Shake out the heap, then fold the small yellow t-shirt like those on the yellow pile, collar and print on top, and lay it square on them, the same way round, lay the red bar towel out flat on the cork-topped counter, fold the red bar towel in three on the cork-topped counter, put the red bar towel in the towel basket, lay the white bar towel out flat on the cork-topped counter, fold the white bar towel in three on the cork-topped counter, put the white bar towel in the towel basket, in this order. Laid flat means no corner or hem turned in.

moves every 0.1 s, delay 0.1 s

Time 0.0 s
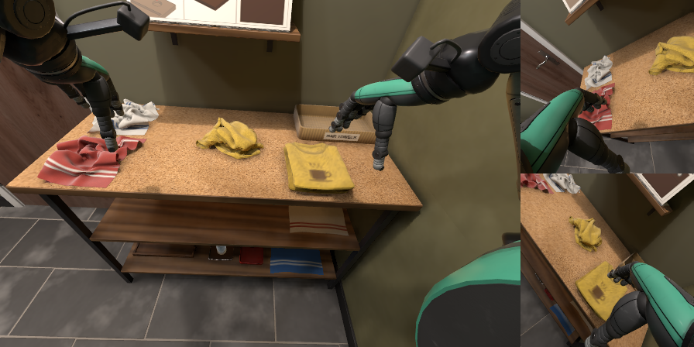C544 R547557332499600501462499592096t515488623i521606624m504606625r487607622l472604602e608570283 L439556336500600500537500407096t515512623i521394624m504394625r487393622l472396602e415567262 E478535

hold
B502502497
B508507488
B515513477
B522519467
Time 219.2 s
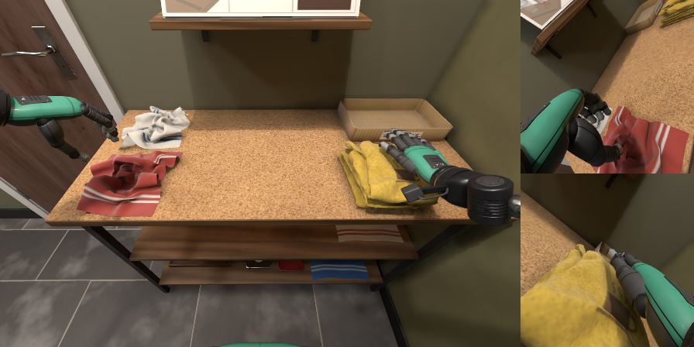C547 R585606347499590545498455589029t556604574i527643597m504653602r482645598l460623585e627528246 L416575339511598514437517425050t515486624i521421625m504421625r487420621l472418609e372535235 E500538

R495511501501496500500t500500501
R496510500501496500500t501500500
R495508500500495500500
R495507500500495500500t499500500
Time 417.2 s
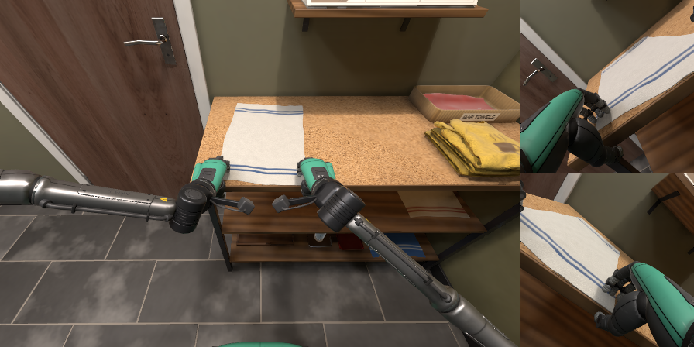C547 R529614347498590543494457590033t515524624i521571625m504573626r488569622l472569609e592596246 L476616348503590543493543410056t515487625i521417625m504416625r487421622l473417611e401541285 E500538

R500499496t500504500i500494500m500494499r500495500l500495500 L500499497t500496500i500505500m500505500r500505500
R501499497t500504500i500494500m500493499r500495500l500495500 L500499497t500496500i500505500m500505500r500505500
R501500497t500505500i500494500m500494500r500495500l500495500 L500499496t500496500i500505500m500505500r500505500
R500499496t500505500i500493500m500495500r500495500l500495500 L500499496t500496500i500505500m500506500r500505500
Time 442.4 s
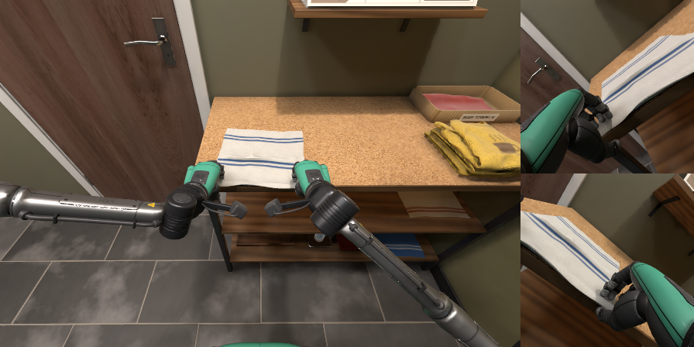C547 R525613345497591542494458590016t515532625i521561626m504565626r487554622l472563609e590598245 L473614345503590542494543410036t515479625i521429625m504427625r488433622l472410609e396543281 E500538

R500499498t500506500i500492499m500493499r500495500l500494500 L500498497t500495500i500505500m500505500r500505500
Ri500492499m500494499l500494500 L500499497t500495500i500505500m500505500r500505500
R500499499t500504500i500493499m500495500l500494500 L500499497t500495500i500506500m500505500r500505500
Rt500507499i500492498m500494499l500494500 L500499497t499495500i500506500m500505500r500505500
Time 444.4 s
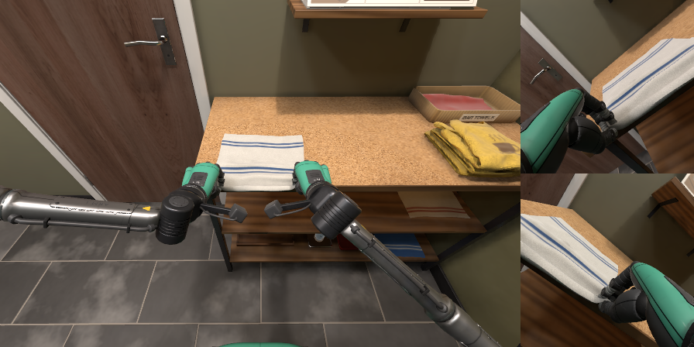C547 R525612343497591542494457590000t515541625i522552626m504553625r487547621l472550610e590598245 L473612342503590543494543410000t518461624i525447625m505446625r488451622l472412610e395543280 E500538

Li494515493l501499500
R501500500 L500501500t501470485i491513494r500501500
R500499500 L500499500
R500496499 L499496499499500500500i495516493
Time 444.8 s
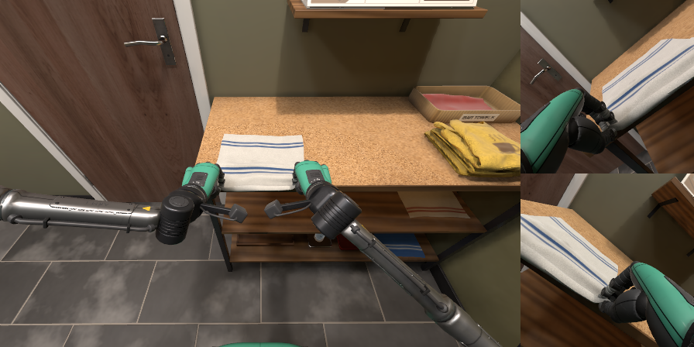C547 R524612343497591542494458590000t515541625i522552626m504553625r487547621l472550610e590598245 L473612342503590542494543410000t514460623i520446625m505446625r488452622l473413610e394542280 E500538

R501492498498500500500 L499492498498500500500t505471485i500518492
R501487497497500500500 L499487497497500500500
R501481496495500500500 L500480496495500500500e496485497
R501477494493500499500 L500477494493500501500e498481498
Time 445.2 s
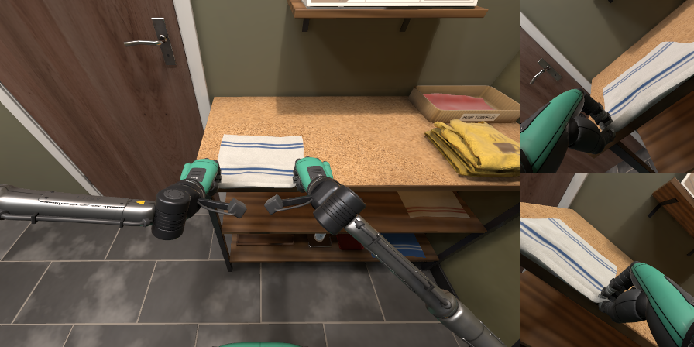C547 R525606342497592538494462592000t515541624i522552626m504552625r487547621l472550610e590598247 L473607340503592538493538408000t514460623i518446625m505446625r488452622l473413610e393539278 E500538

R501477493492500499500 L500476494493500501500
R501478492493500499500 L501477493493500501500
R502479492493500500500 L501478493493500500500
R502479492493500500500 L501479492493500500500
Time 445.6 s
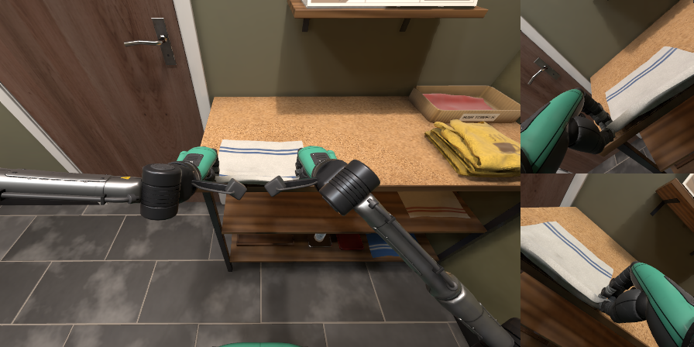C547 R525598338498596529493471595000t515542624i522552626m504552625r487547621l472550610e589597252 L473598337502596529493529405000t514460623i518446625m505446625r488452622l473413610e392533277 E500538

R502479492493500499500 L501480491493499501500
R502481493493500499500 L501482492493499501500
R501486494494500500500 L500486494494500500500
R501491496 L500491496e500491498
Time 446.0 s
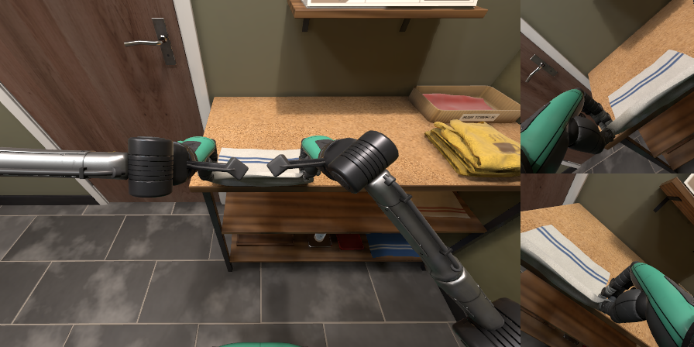C547 R526590334498598519493481598000t515542624i522553626m504552625r487547621l472550610e585595259 L474590332502598519493519402000t514460623i518446625m505446625r488452622l473413610e390528275 E500538

R501495498499500499500 L500496498499500501500e500494500
L500499499499500501500
hold
hold
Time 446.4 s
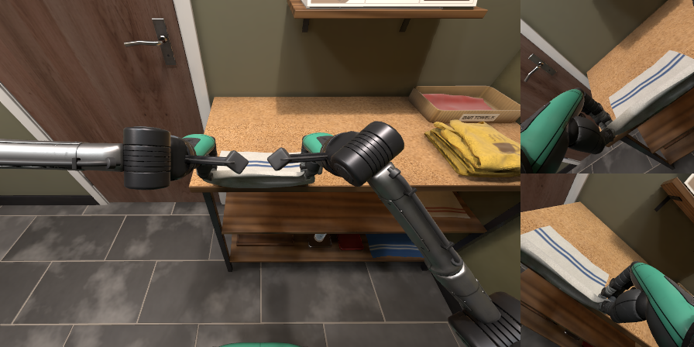C547 R526589334499598518493482598000t515542624i522553626m504552625r487547621l472550610e585594260 L474589332501599517493517402000t514460623i518446625m505446625r488452622l473413610e391527276 E500538

hold
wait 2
R501498506499501500500 L499497507
R501496513 L500495514
R502496520499500500500 L500495521499500500500
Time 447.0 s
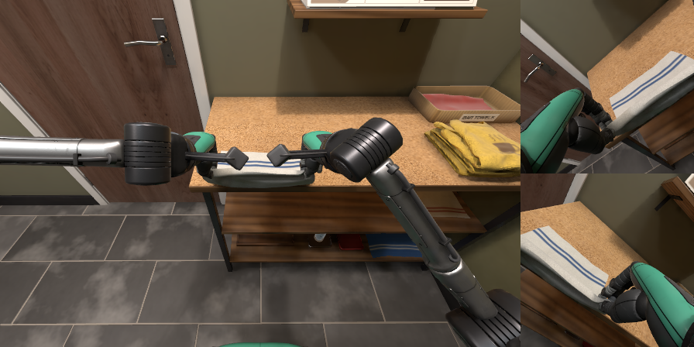C547 R526588337499599517493483598000t515542624i522553626m504552625r487547621l472550610e584594262 L474588335501599517493517402000t514460623i518446625m505446625r488452622l473413610e391526276 E500538

R503496524499500500500 L501496526498500500500
R503497526498500500500 L501497528498500500500
R503500526498500500500 L501499528498500500500e511496510
R503501526498500500500 L501500528e512494510
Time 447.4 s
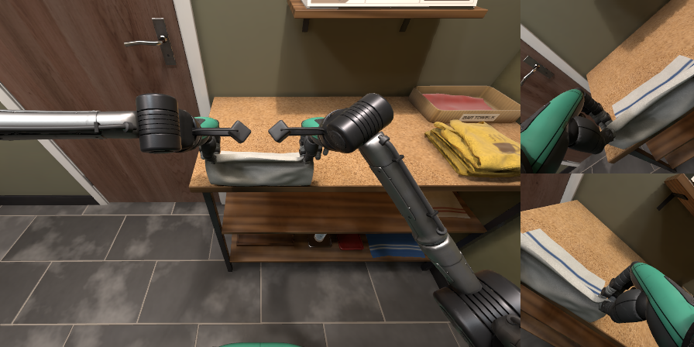C547 R527587347499599513493487599000t515542624i522553626m504552625r487547621l472550610e581591268 L475587346501599513493513401000t514460623i518446625m505446625r488452622l473413610e395525280 E500538

R503502526498500500500 L501500528499500500500e512497510
R504505525498500500500 L500503528498500500500
R503509525 L500508527498500501500
R503511524499501500500 L500510527498500501500
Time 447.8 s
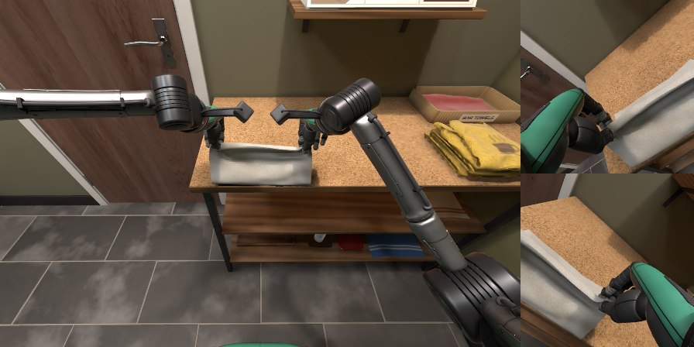C547 R528590358499600510493490599000t515542624i522553626m504553625r487547621l472550610e578588274 L476589357501600510492510401000t514460623i518446625m505446625r488452622l473413610e401525285 E500538

R503514522498501500500 L499513525498500500500
R502516520498500500500 L499516523498499500500
R502518517498500500500 L499518522
R503520515498500500500 L499520519499500501500
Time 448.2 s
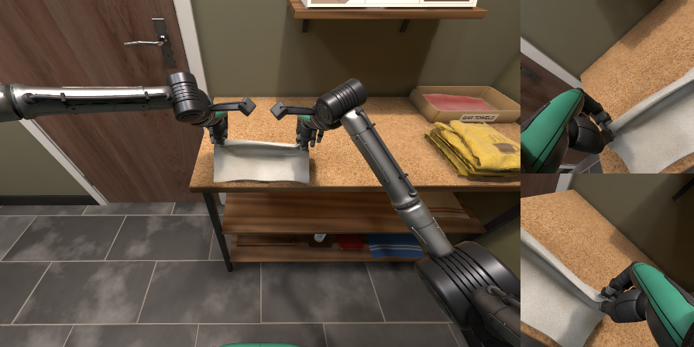C547 R528596365499600506493494600000t515542624i522553626m504553625r487547621l472550610e576587276 L476594366501600506493506400000t514460623i518446625m505446625r488452622l473413610e406528289 E500538

R503520513 L499522516499500501500
R502521510499500499500 L499524514499500500500e511509507
R502522508 L498524512
R502518506 L497521508
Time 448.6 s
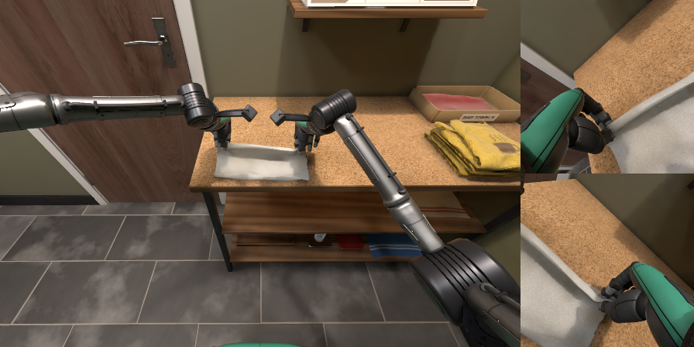C547 R528604370500600503492497600000t515542624i522553626m504553625r487547621l472550610e574587277 L476604372501600504492504400000t514460623i518446625m505446625r488452622l473413610e411532292 E500538

R502513504500501500500 L498516505500500501500
R502507501
R502503500 L498503501
Re504498500
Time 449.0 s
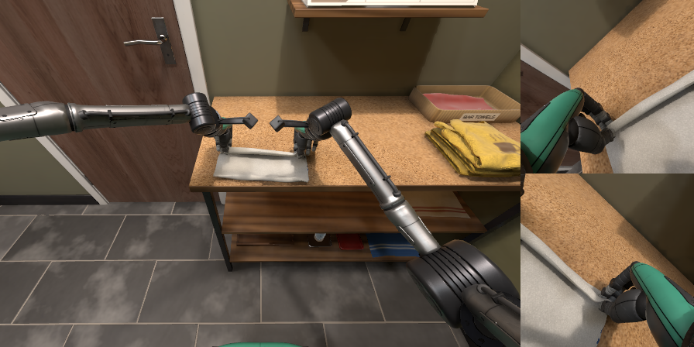C547 R528609372500600503493497600000t515542624i522553626m504553625r487547621l472550610e573587276 L477609374500600503492503400000t514460623i518446625m505446625r488452622l473413610e414535294 E500538

hold
hold
hold
hold
R501500501502500500500t504531484i497480491m500493496r500501500 L498501501502499500500t505473487i501517493m499508496r499499500
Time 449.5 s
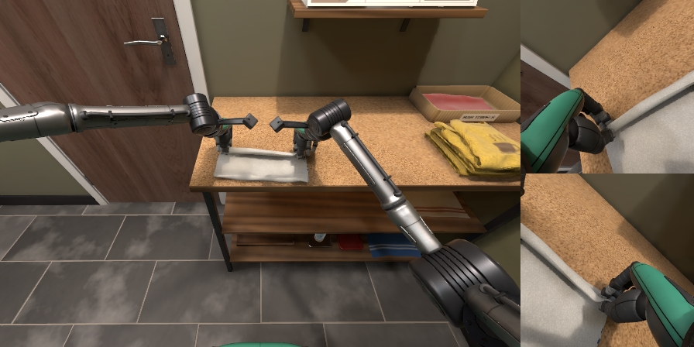C547 R528609372499600503493497600000t515542624i522553626m504553625r487547621l472550610e574587277 L477609374500600504492504400000t514460623i518446625m505446625r488452622l473413610e414535294 E500538

R501500502504500500500t503515493i498493497m500502499r499509501l499508501 L499501502504499500500t503487494i502506497m499499499r499491501l500505501
R501500503505500500500t501492499i499510499m500511500r499516501l499519501 L499501503505500500500t502508500i502490500m499488500r499483500l501510500
R502501504506500500500t501480500i499517499m501517500r500518501l501520500 L499501504505500500500t502518501i503483500m500483500r499480501l501511499
R501501506506500500500t501477501i500518499m500517501r501512500l501513499 L499501505505500500500t500521502i502482500m501485500r500485499l501510499
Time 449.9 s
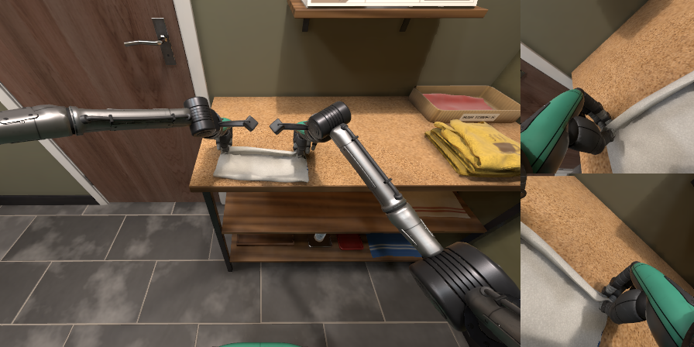C547 R528609373499600508493492599000t515542623i521556626m504556624r486556622l471558611e574588276 L477609375501600508493508401002t515460622i520444625m504442625r487444622l472419611e413536293 E500538

R500499507505500500500t500484501i500512500m500510501r501509499l502506499 L500500506505500500500t500514501i501490500m500492500r500491500l499500499
R499498509505500500500t500495500i500504500m500503500r501506499l500505499 L500499508505500499500t500504500r501495499l500500499
R499499510505500501500 L501498510505501499500
R500499511505500501500i500499500 L500498511505500500500i500501500
